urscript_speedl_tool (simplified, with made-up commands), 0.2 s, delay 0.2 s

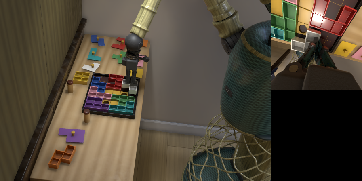R 61 1214 1493, 0 100 1, 9 -1 100, 2. Camera 1291, 5 65 76, 100 -7 0

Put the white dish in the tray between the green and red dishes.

speedl(in_tool([0.000, 0.004, 0.009, 0.00, 0.00, 0.00]), a=5)
rq_move(255)
